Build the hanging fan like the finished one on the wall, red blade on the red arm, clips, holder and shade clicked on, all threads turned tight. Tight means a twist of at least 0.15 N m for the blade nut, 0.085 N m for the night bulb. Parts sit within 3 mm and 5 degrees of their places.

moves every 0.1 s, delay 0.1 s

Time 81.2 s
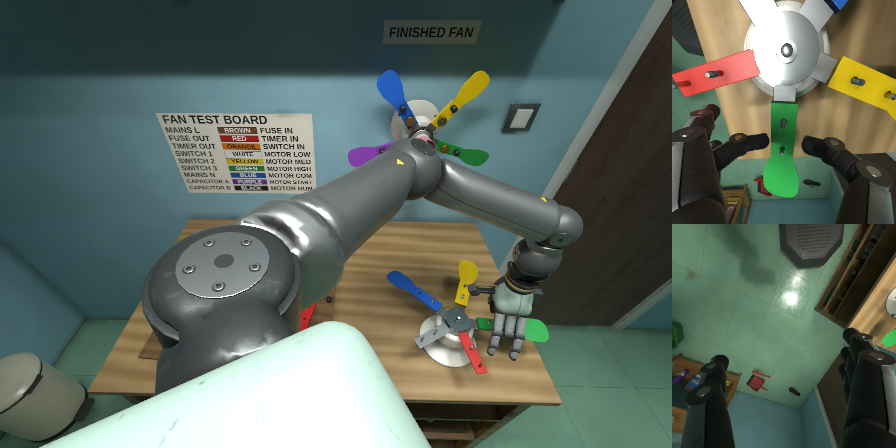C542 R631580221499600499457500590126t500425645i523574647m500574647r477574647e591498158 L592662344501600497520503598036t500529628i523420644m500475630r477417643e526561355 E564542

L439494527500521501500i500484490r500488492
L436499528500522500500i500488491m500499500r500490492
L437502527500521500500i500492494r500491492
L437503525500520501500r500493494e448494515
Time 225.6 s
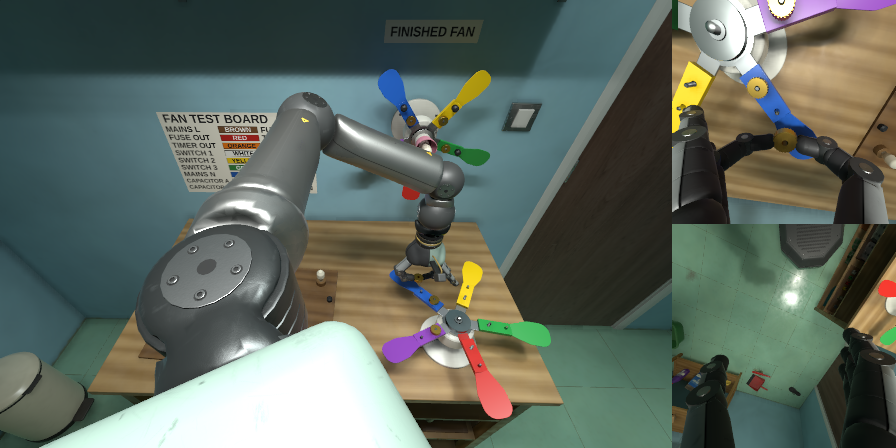C542 R631580221499600499457500590126t500425645i523574647m500574647r477574647e591497158 L555656369502600500400502494020t500521629i523408638m500483630r477412641e488549372 E564542

L549497486500502499500
L539499488
L531501490
L518505494
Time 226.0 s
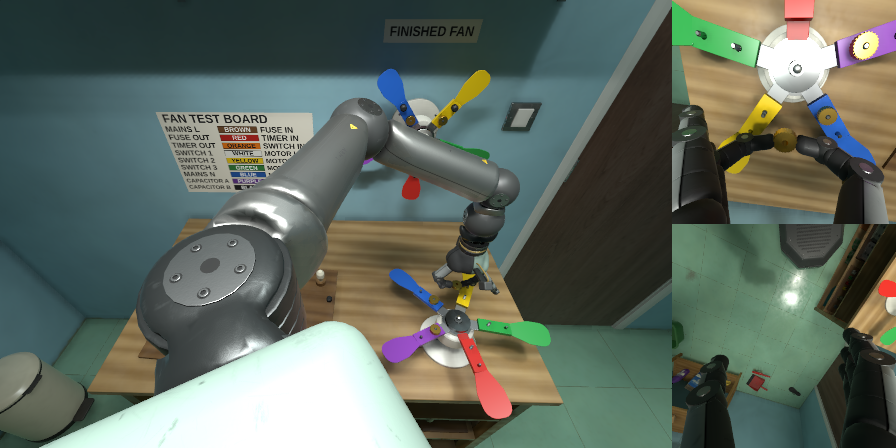C542 R631580221499600499457500590126t500425645i523574647m500574647r477574647e590496158 L576656363503600499400503496020t500521629i523408638m500483630r477412641e508550366 E564542

L509507497
L503505499
hold
hold
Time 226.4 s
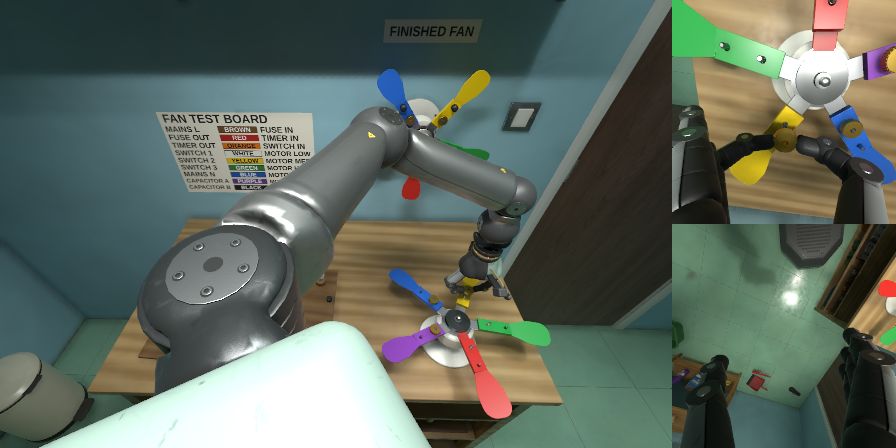C542 R631580221499600499457500590126t500425645i523574647m500574647r477574647e590496158 L582659362503600499400503496020t500521629i523408638m500483630r477412641e514552364 E564542

hold
L499499499
hold
L498499499
hold
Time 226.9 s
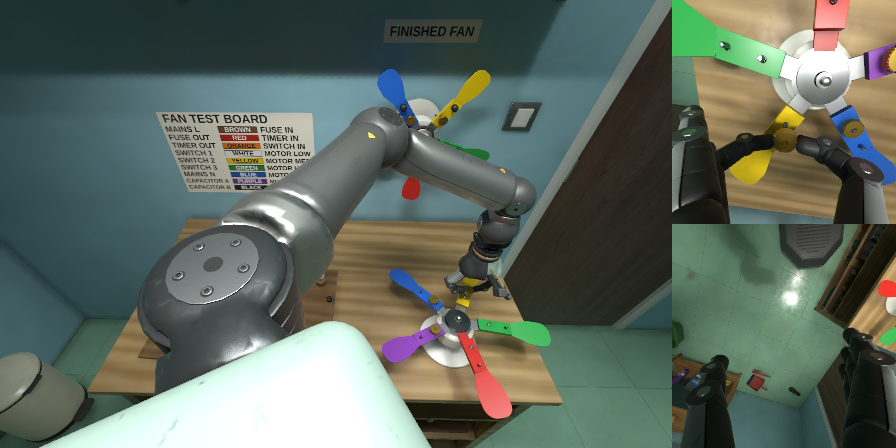C542 R631580221499600499457500590126t500425645i523574647m500574647r477574647e590496158 L582659362503600500400503496020t500521629i523408638m500483630r477412641e514552364 E564542

hold
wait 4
L499500500
L499502500
L499504500
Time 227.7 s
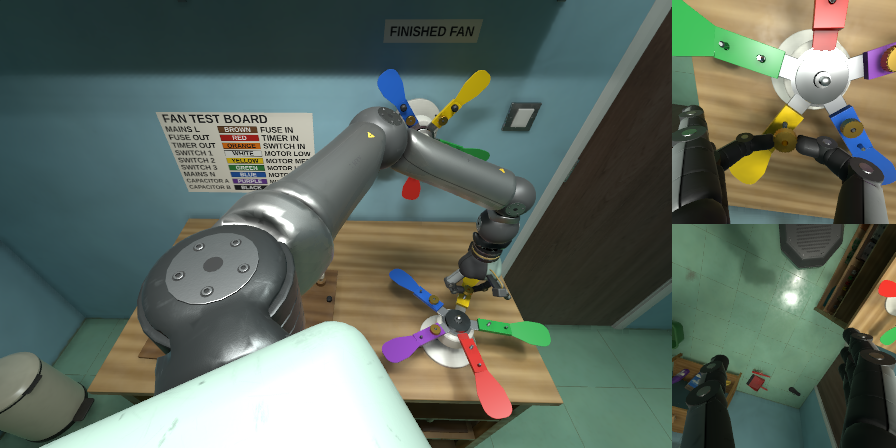C542 R631580221499600499457500590126t500425645i523574647m500574647r477574647e590497158 L582659362503600500400503496020t500521629i523408638m500483630r477412641e513552364 E564542

L499504501
L499504501
L499504500
L499504499
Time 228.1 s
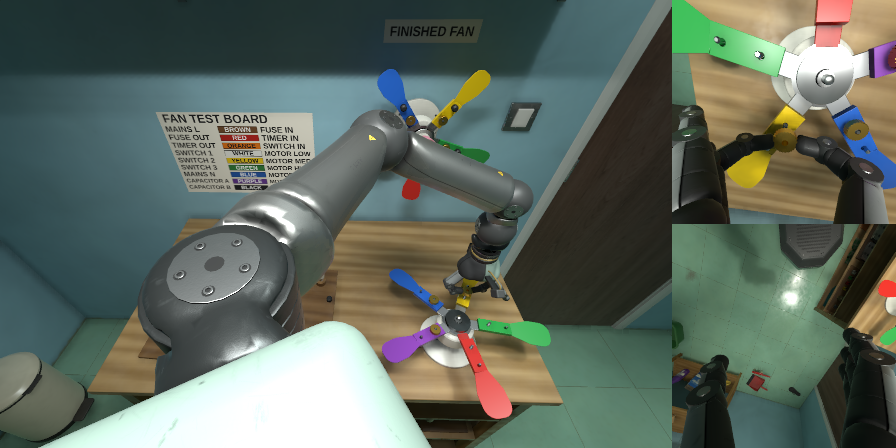C542 R631580221499600499457500590126t500425645i523574647m500574647r477574647e590496158 L582661362503600499400503496020t500521629i523408638m500483630r477412641e514553364 E564542

L499504499
L499504499
L499503499
L499503499
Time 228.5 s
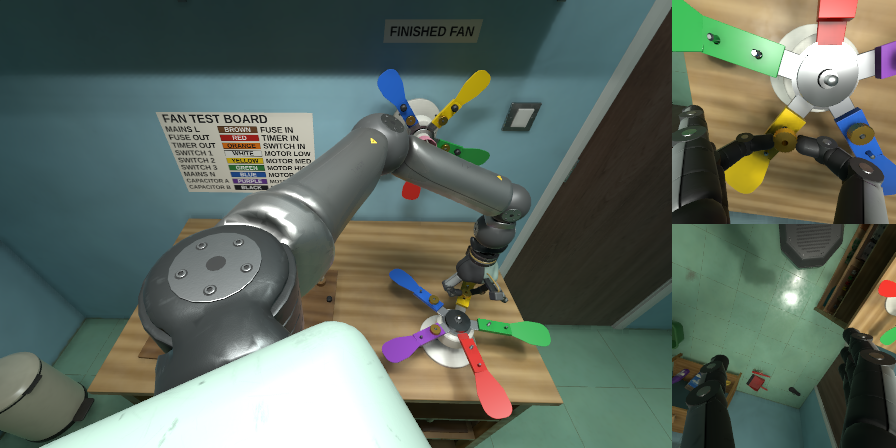C542 R631580221499600499457500590126t500425645i523574647m500574647r477574647e590496158 L582663362503600499400503496020t500521629i523408638m500483630r477412641e514555363 E564542

L499504499e507499497
L499504500e506500497
L499503500
L499503499
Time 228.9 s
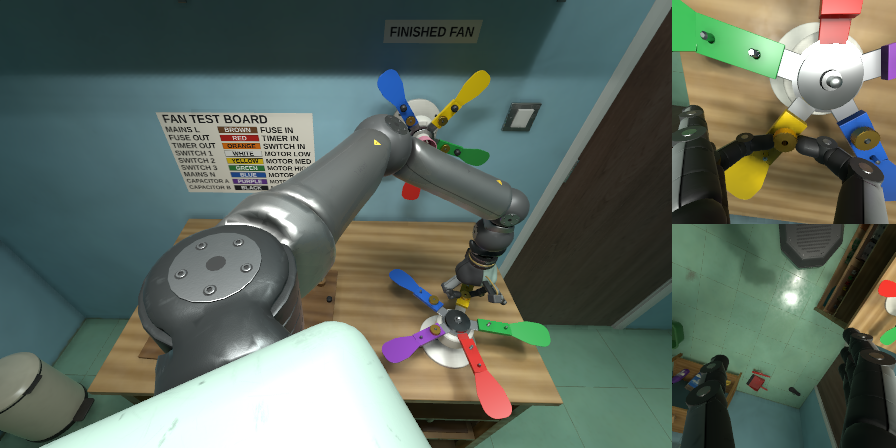C542 R631580221499600499457500590126t500425645i523574647m500574647r477574647e590497158 L582665362503600500400503496019t500521629i523408638m500484630r477412641e515555363 E564542

hold
L499499499
hold
hold
hold
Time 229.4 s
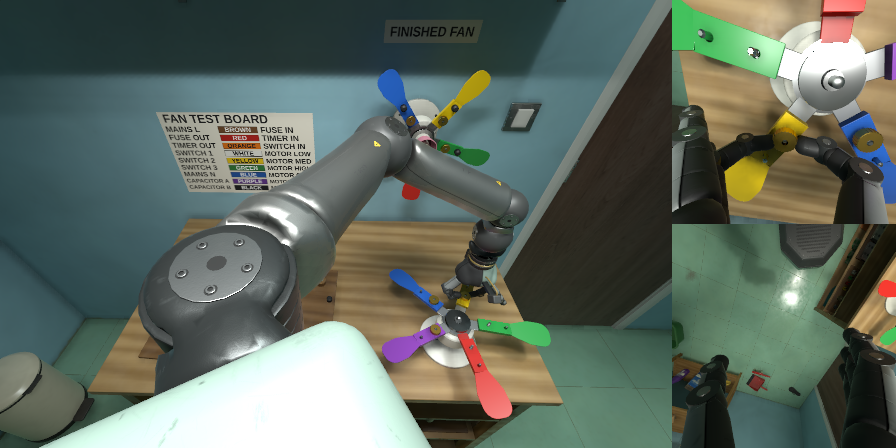C542 R631580221499600499457500590126t500425645i523574647m500574647r477574647e590497158 L582666362503600499400503496019t500520628i523408638m500484630r477412641e515555363 E564542

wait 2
L499499499501510500500
L499499499501520500500
L499499499500523501500t500498500
L499500499500521501500t500499500i500499499m500503499r500495497
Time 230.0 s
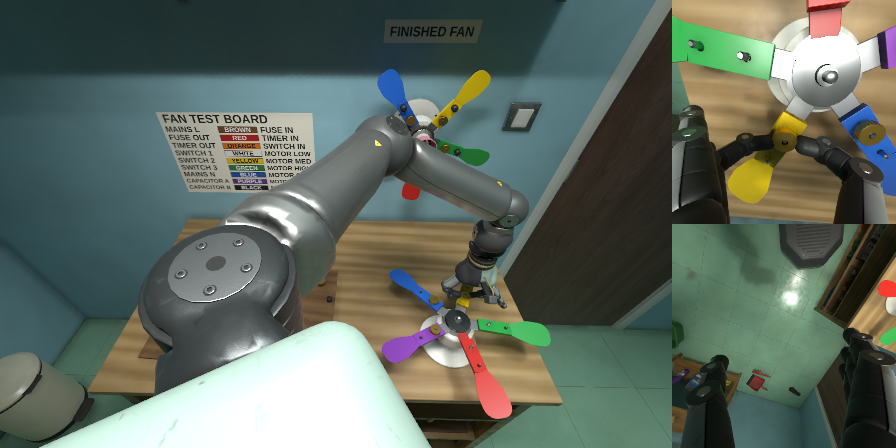C542 R631580221499600499457500590126t500425645i523574647m500574647r477574647e590497158 L582666362503600500401503511019t500520628i523408638m500484630r477412641e516555363 E564542

L498500499500513500500i500497498r500494496
L498499498500505500500r500494495
Lr500496497
Lt500498500i500499499m500504499
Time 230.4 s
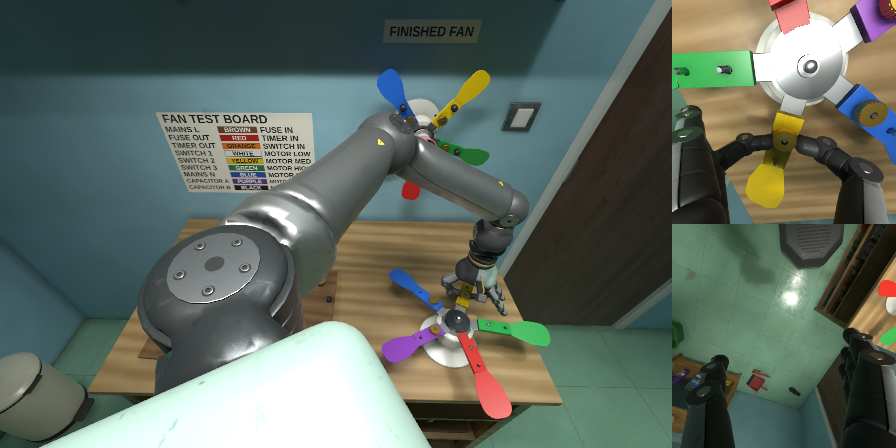C542 R631580221499600499457500590126t500425645i523574647m500574647r477574647e590497158 L582666362502600499405502531019t500520629i523406637m500483630r477407637e516554362 E564542

Lm500503499r500498498
L498500499500499500500t500499500m500501500r500499499
L498500499500498500500t500501500m500499500
Lr500499499
Lt500502500m500499500
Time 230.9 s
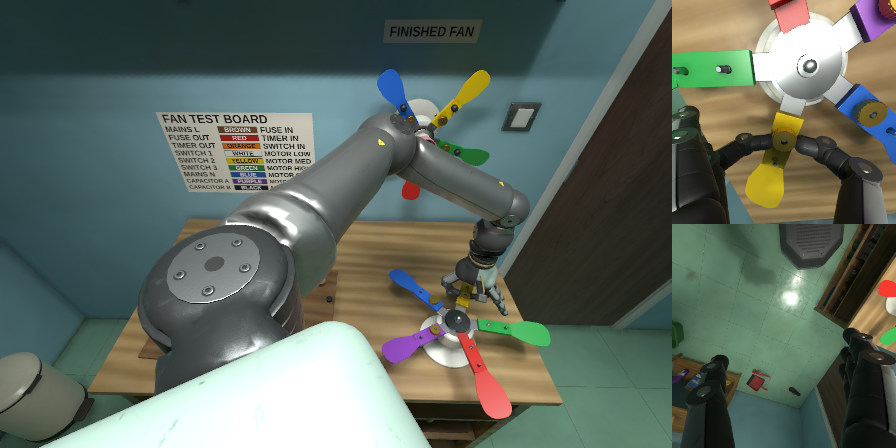C542 R631580221499600499457500590126t500425645i523574647m500574647r477574647e590497158 L582666362502600499405502530020t500520629i523406636m500483630r477410639e517554362 E564542

Lt500502500r500497498
Lt500504500m500497500
Lt500506500i500498498m500493500r500493495
L499498499500497499500i500495496m500492500r500491493
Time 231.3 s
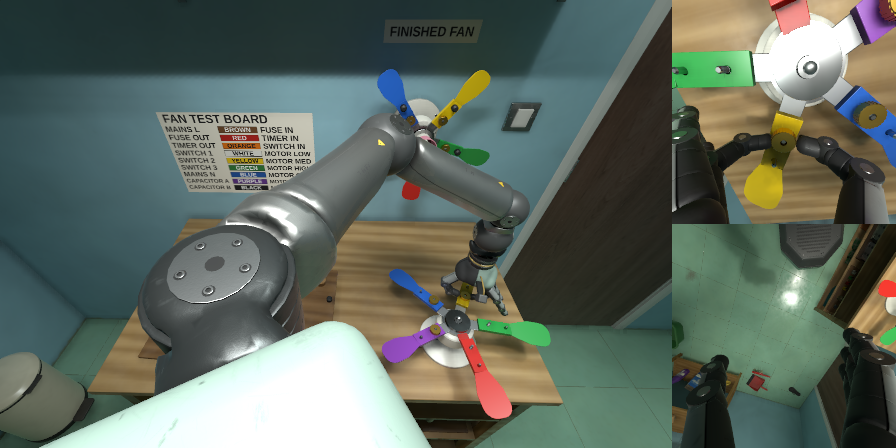C542 R631580221499600499457500590126t500425645i523574647m500574647r477574647e590497158 L582666362502600499405502530024t500522629i523405636m500481630r477410639e517554362 E564542

L499495499500479498500i500494495m500495500r500491493
L499491500500459498500i500494495r500493494e495504503
L498492500500450498500e495503502
L499493499501447498500r500497497
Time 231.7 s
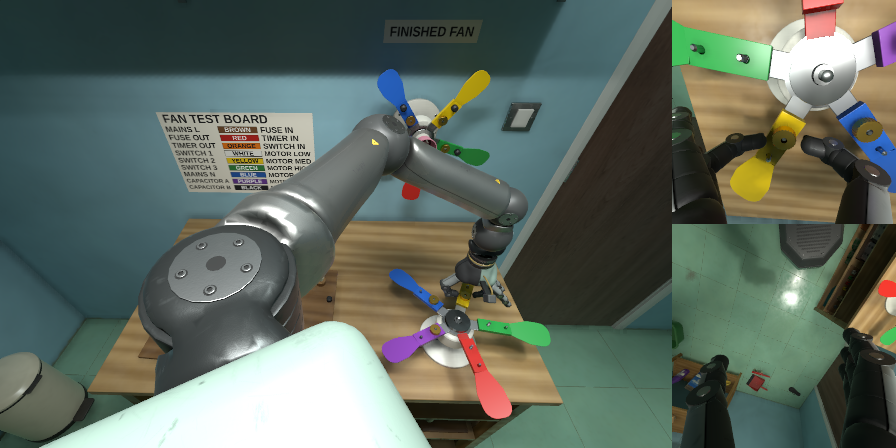C542 R631580221499600499457500590126t500425645i523574647m500574647r477574647e590497158 L582664362504600500400504499035t500527629i523400631m500474631r477401632e514555363 E564542

L499497500501447498500
L499500500501451498500i500499499
L499502500501470499500r500499499
L499503499500489500500
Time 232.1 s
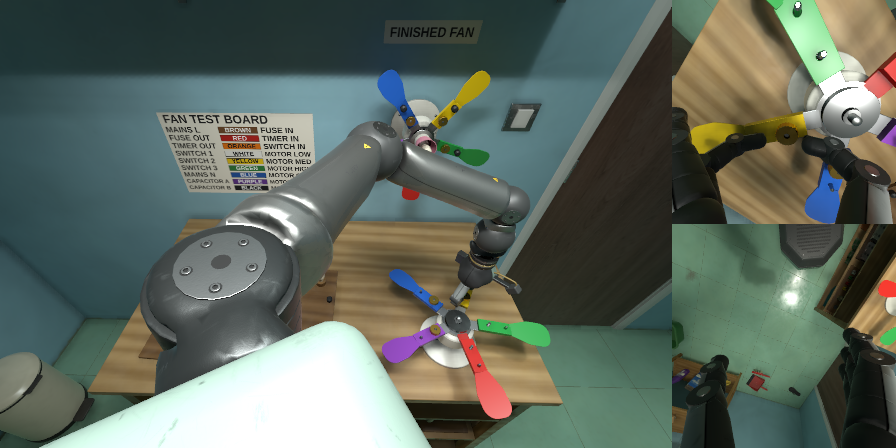C542 R631580221499600499457500590126t500425645i523574647m500574647r477574647e591497158 L582663363504600505429507430036t500528629i523398630m500474631r477398630e512559364 E564542

hold
L499500499
hold
hold
hold
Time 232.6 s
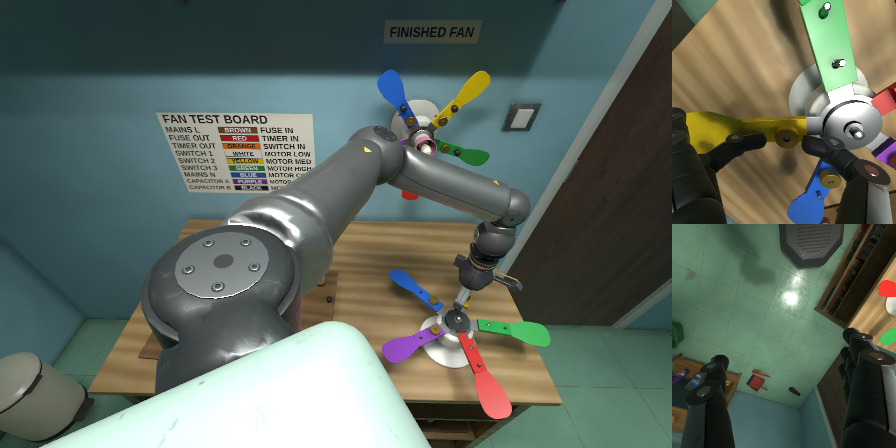C542 R631580221499600499457500590126t500425645i523574647m500574647r477574647e591497158 L582665363504600506436507423036t500528629i523398629m500474631r477398629e513560364 E564542

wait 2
L499499498500501499500t500496500m500503500
Lt500493500m500507500
L499499498500501500500t500490500m500510500
Lt500499499i500500501m500503499
Lt500495497i500504504m500509495r500504504
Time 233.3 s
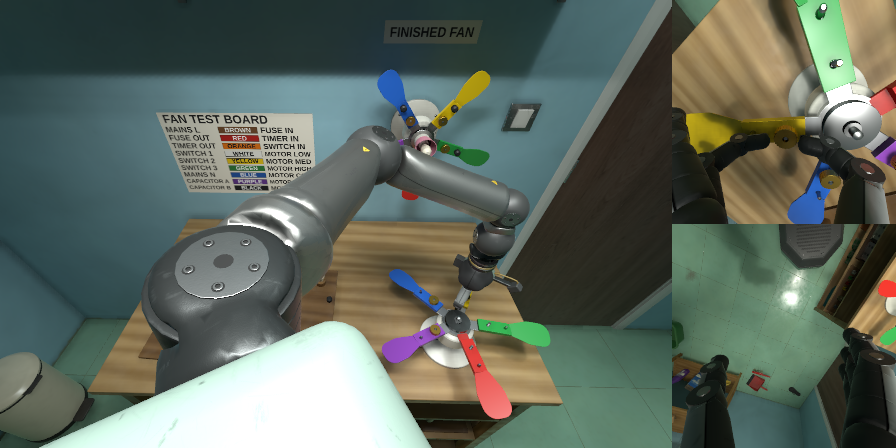C542 R631580221499600499457500590126t500425645i523574647m500574647r477574647e591497158 L582665362504600505435507424026t500523629i523398629m500479631r477398629e512560364 E564542

Lt500502500i500500501m500502500r500499500
Lt500498500m500503501
Lt500501501m500500502
Lt500499499i500500499m500503499r500501500
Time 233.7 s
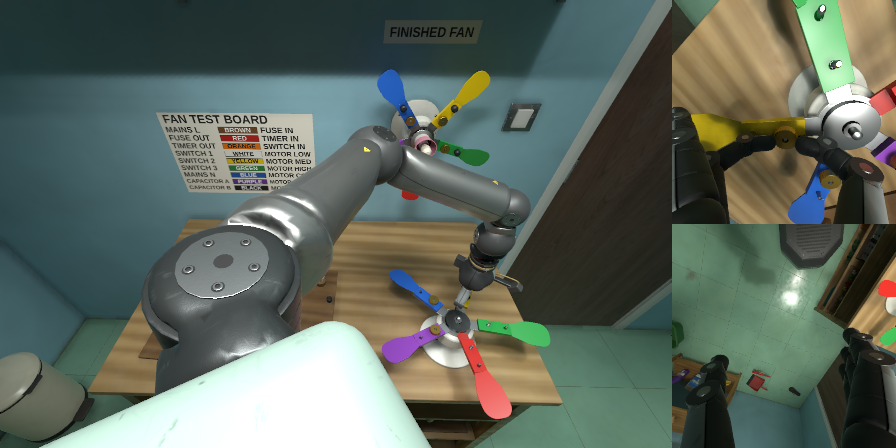C542 R631580221499600499457500590126t500425645i523574647m500574647r477574647e591497158 L582664362504600505435507424019t500521628i523399631m500484630r477398630e512560364 E564542

Lt500497499i500501501m500505498r500501501
Lr500501501
hold
Li500495496r500495496
hold
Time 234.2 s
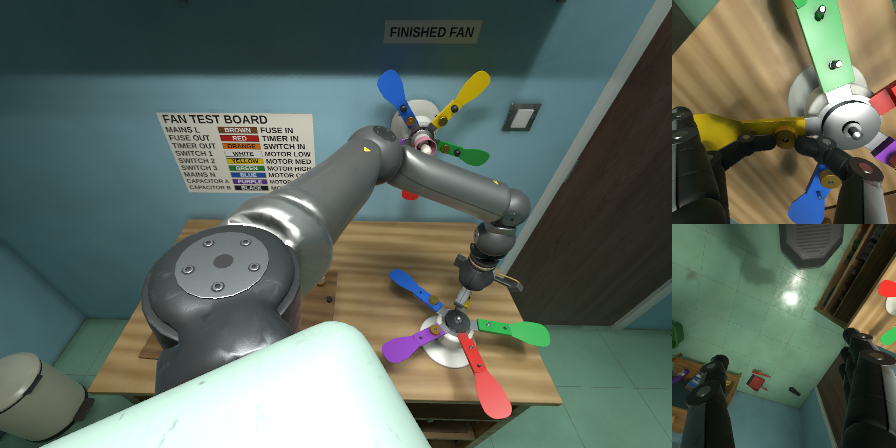C542 R631580221499600499457500590126t500425645i523574647m500574647r477574647e591497158 L582664362504600505435507424018t500520628i523400631m500485629r477399631e513560364 E564542

Li500495495r500495495
hold
Li500496496r500496496
Li500496496r500496496
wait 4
L499499499501523500500e502494500
L499499498501547500500
L499500498500555501500
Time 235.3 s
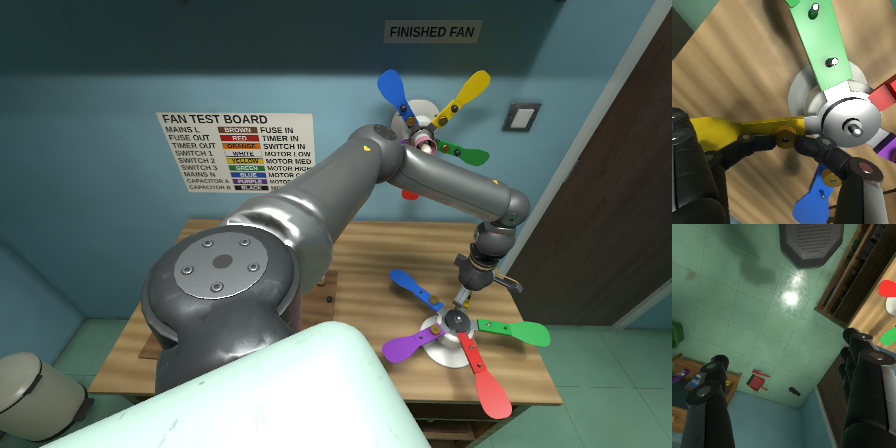C542 R631580221499600499457500590126t500425645i523574647m500574647r477574647e590496158 L582664362505600505426507434017t500520628i523397629m500485629r477397629e512558364 E564542

L499500498500557501500e504490498
L499500497500556500500
L498500497501556500500
L498500498501556501500e511490495
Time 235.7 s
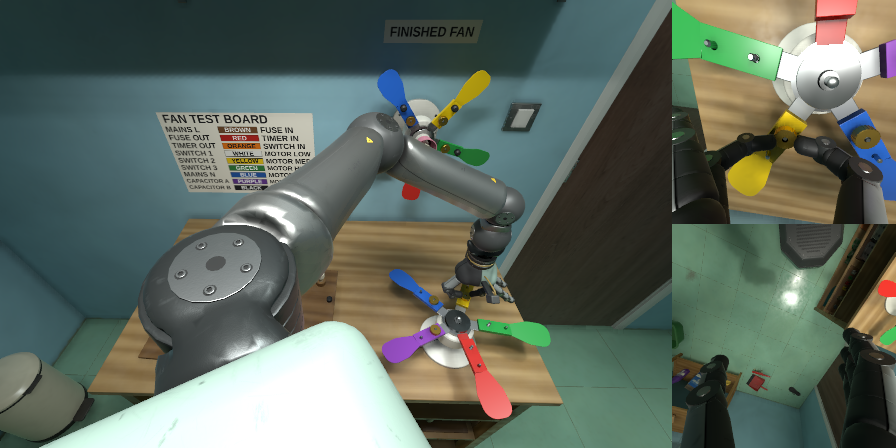C542 R631580221499600499457500590126t500425645i523574647m500574647r477574647e590497158 L582664361507600500401507511017t500519628i523397629m500485629r477397629e512554364 E564542

L498500498501556501500
L497500498500556501500
L497500498500555501500e510501496
Re502502504 L497500498501556500500e508505496
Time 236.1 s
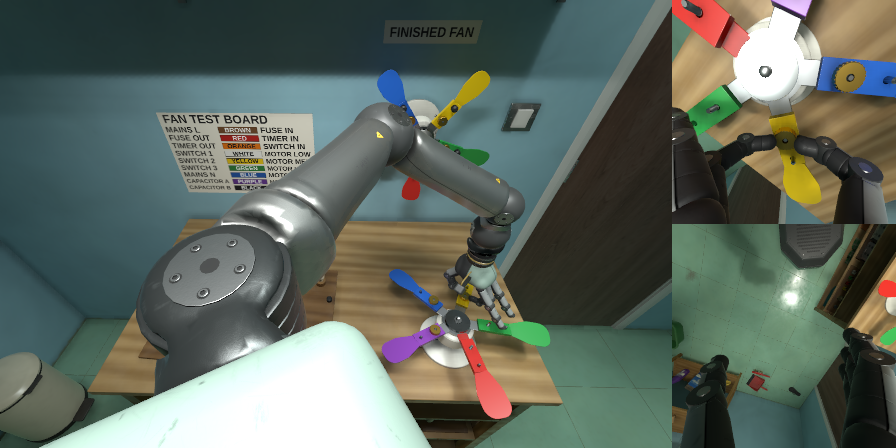C542 R631580221499600499457500590126t500425645i523574647m500574647r477574647e591497158 L582664361504600495442507581018t500520628i523397629m500485629r477397629e516550363 E564542

L498500499501556500500e509505495
L498500499500557501500e512506494
L498500499500556501500e511506493
L497500499501556501500
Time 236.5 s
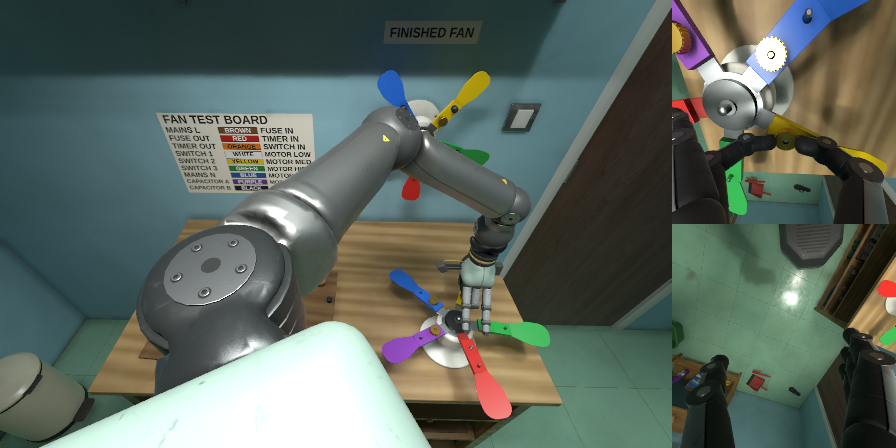C542 R631580221499600499457500590126t500425645i523574647m500574647r477574647e591497158 L581664361499600493522507597018t500520628i523397629m500485629r477397629e519551361 E564542

L498500499501556500500e510501494
L498500498500555500500e506506495
L498500498500556501500
L498500499501557501500m500502499e509501495
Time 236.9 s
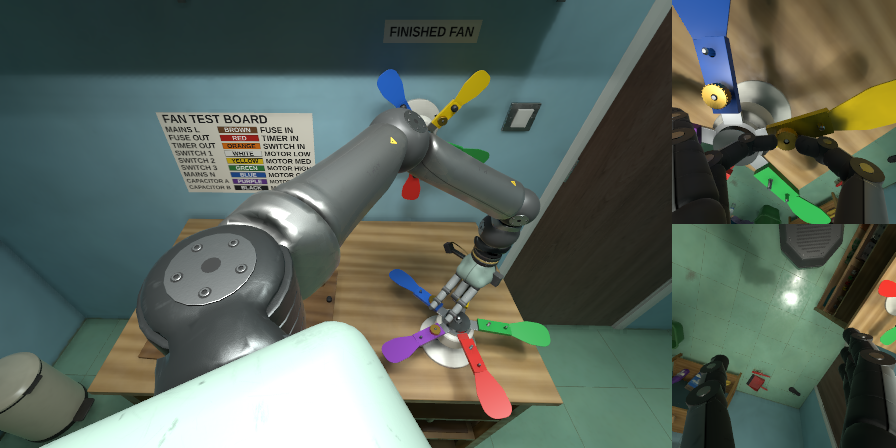C542 R631580221499600499457500590126t500425645i523574647m500574647r477574647e590497158 L581664361495600496587507550018t500521629i523397629m500486629r477397629e521551360 E564542

L498500499501557501500e505504497
Re501500504 L498500499501557501500
L498500500501555500500e503496499
L498500500501555500500e499500501
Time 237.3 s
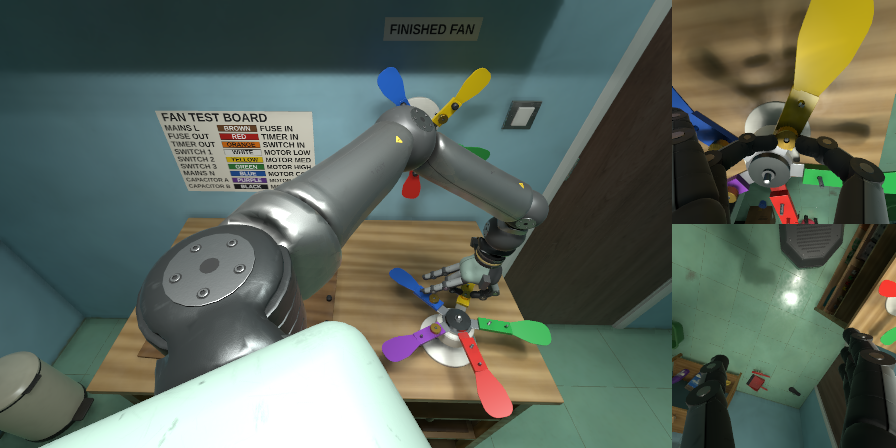C542 R631579221499600499457500590126t500425645i523574647m500574647r477574647e590496158 L581663361493600502594507467017t500521628i523397629m500486629r477397629e523549358 E564542

L498501500501555501500e498504502
L499501500501556501500
L499500500500553500500
L499500500500533500500
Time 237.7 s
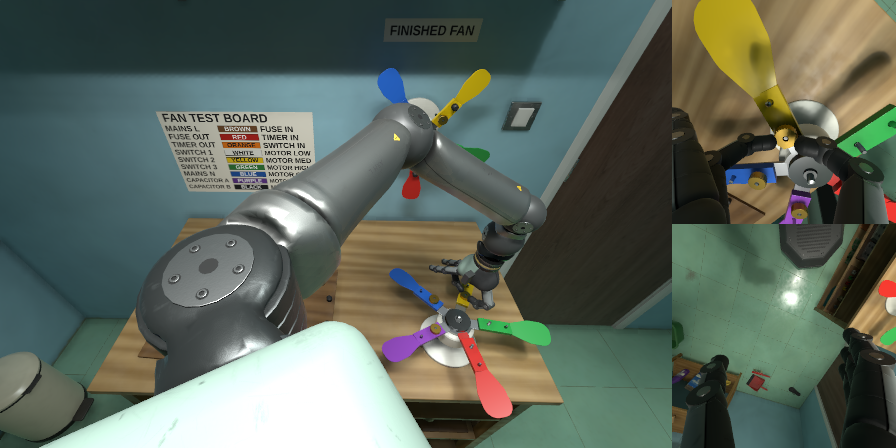C542 R631579221499600499457500590126t500425645i523574647m500574647r477574647e590496158 L581663362497600507538507408017t500520628i523397629m500485629r477397629e522548359 E564542

hold
hold
hold
hold
hold
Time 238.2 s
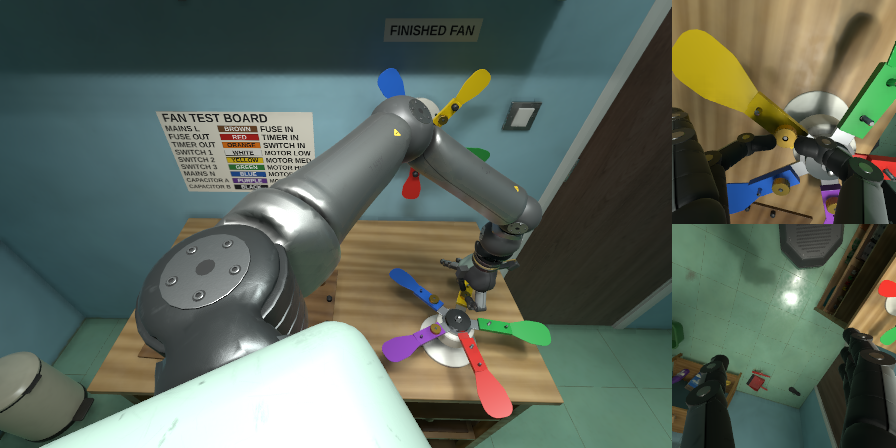C542 R631579221499600499457500590126t500425645i523574647m500574647r477574647e590496158 L581664362499600507510507401017t500520628i523397629m500485629r477397629e521546359 E564542

hold
Lt500499500i500498498m500502499r500499499
L499500500500499500500t500499500i500499500m500501500r500499500
Lt500501500m500499500
L499500500500495500500
L499499500500476500500t500502500i500501501m500498500r500501501
L499497499500456499500t500502500i500499500m500498500r500502502
L499496499500445499500t500506500m500494500
